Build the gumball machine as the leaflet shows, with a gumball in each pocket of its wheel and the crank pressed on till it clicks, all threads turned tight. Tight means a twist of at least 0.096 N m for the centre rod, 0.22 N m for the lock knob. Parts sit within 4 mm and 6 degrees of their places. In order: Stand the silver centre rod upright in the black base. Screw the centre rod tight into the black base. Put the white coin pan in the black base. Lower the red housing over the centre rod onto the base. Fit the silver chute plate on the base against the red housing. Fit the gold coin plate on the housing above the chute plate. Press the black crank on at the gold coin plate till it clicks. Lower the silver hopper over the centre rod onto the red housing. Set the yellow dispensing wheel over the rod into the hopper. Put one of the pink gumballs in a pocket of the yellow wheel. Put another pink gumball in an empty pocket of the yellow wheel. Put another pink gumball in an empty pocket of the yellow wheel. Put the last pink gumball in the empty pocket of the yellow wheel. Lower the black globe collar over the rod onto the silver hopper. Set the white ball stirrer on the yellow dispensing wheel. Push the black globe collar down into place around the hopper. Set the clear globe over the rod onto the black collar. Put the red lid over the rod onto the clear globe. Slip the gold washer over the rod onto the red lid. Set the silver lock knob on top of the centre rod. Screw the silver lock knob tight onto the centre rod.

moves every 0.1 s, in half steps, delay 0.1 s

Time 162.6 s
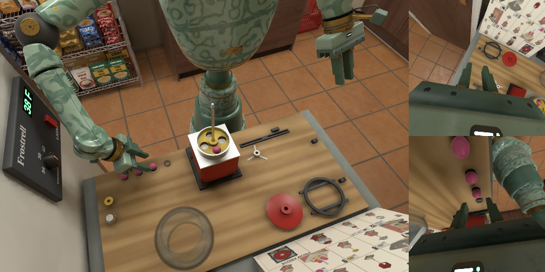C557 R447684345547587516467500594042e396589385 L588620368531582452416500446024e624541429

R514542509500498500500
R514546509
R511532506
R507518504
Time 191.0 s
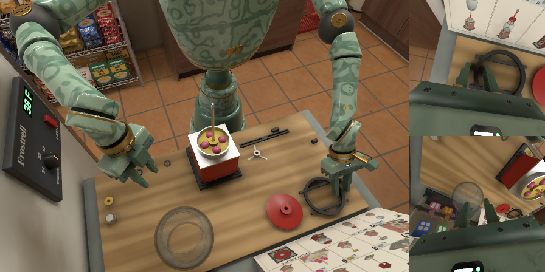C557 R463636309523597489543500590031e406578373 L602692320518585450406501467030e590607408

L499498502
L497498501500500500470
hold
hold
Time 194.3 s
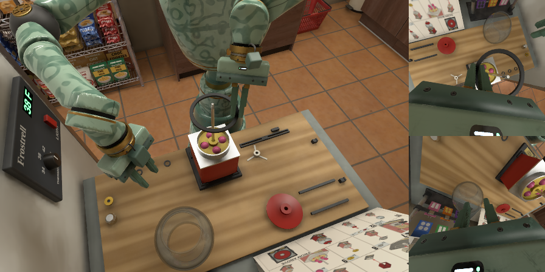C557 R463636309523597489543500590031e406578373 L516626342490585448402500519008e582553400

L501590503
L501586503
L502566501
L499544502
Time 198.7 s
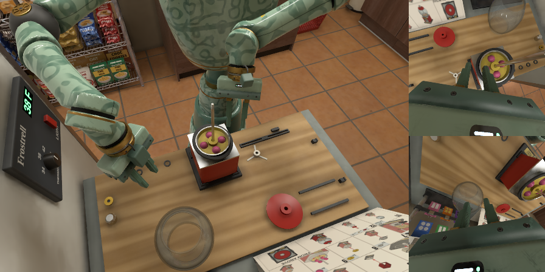C557 R463636309523597489543500590031e406578373 L519641350492583444402504520027e585564399

L558594521483518507500
L557602518482520509506
L551604518482520509500
L547602517482518509500
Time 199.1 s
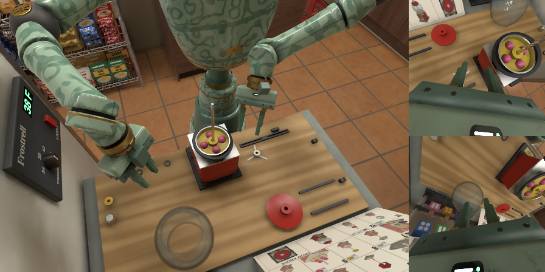C557 R463636309523597489543500590031e406578373 L531661354479575437406502533041e601583405

L546602515484518510500
L544596514484518510500
L536576512487514508500
L524552510492510506500
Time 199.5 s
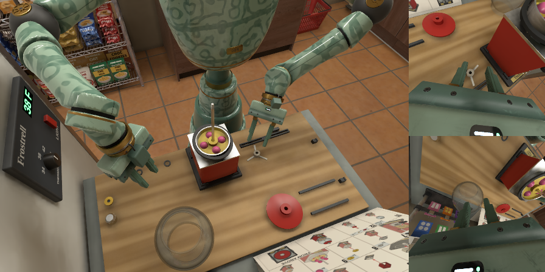C557 R463636309523597489543500590031e406578373 L540682357466566432411500545041e610601416

L511524504
hold
L501500498
hold
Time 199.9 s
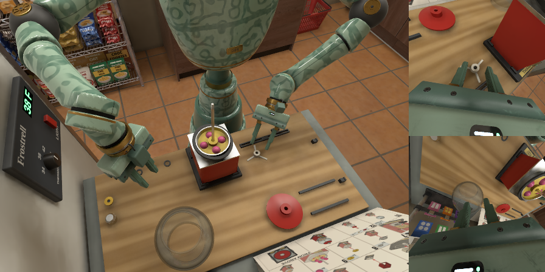C557 R463636309523597489543500590031e406578373 L541685357465565433411500546041e611604418

hold
hold
hold
L495516490498500499500
L491534482
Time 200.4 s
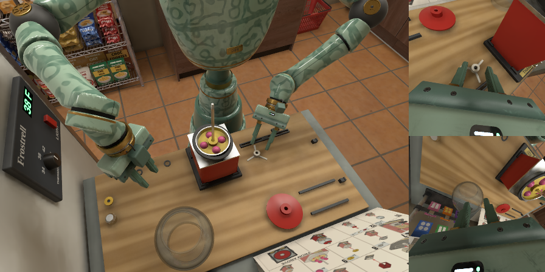C557 R463636309523597489543500590031e406578373 L541686356465565432411500546041e610605418

L491536482
L494526487
L497514495
L498504499
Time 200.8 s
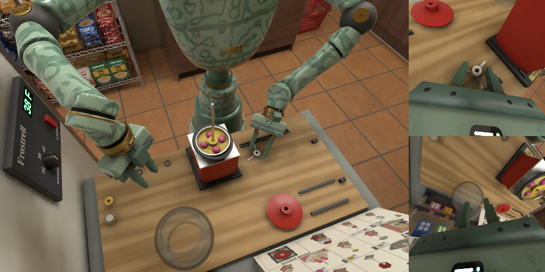C557 R463636309523597489543500590031e406578373 L539692353465565432411500546041e606609418

hold
L500500500500500500460
hold
hold
hold
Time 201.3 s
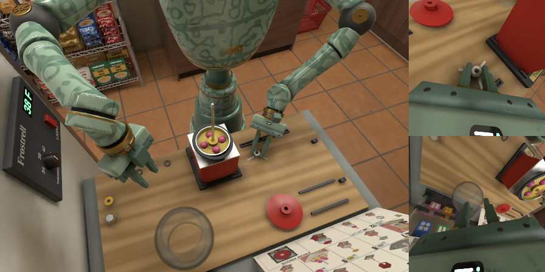C557 R463636309523597489543500590031e406578373 L539692353465565432411500546020e606609418

hold
hold
L499468502
L499432502500502500500
L492402506500504500500
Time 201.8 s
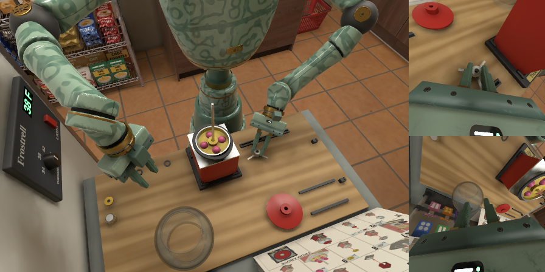C557 R463636309523597489543500590031e406578373 L539683353465564432411500547020e608604416

L484386510500508500500
L477376512500510500500
L475374513500510500500
L469374513500510500500
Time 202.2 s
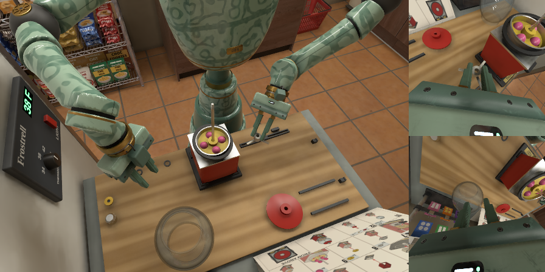C557 R463636309523597489543500590031e406578373 L535661355461564434414500551020e612585412

L463376511500512500500
L455376509500512500500
L449378507500512500500
L445382501500512500500
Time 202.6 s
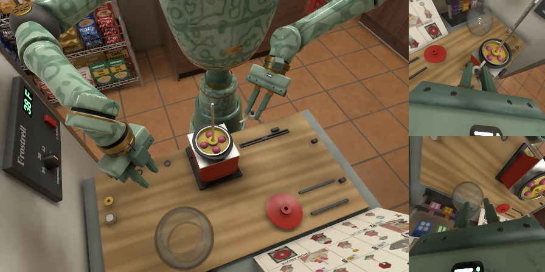C557 R463636309523597489543500590031e406578373 L525632357455564438419500559020e609562409

L440386497502512501500
L437394488502510501500
L437406482500510500500
L447430481
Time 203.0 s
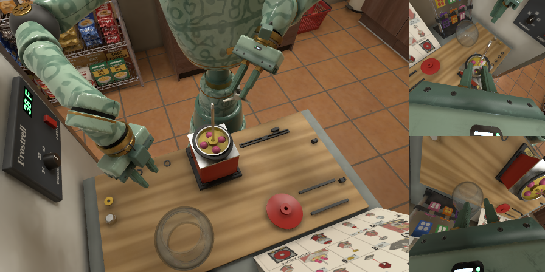C557 R463636309523597489543500590031e406578373 L513613355451565441423500564020e597539410

L465456485500504500500
L483480493
hold
hold
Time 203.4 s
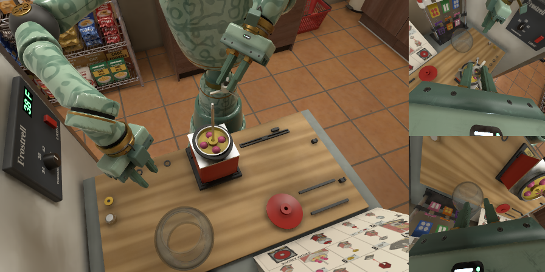C557 R463636309523597489543500590031e406578373 L508608353450565442424500565020e590533411

L502500501
hold
hold
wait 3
L478500478498500499500
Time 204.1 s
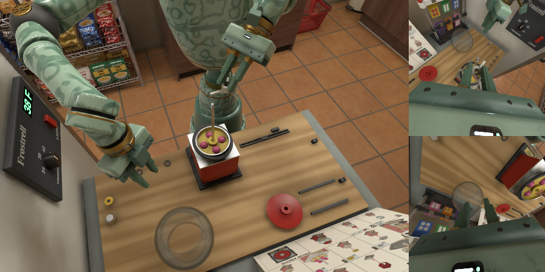C557 R463636309523597489543500590031e406578373 L508608353450565442424500565020e591533411

L457502459
L455508458
L467512471
L487508487
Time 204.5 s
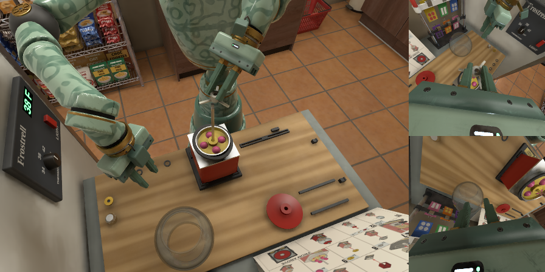C557 R463637309523597489543500590031e406578373 L500609345450564442424500566020e580535407

L499502497
L502498501
hold
hold
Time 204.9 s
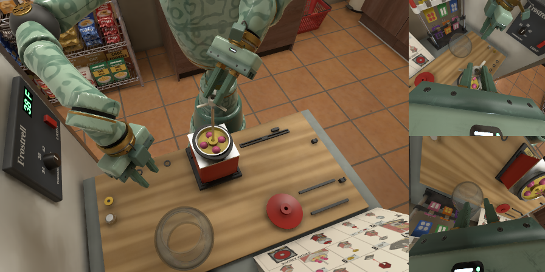C557 R463636309523597489543500590031e406578373 L500610345450564442424500565020e580535407

L499504502
L499508502
L500510500
L500510500
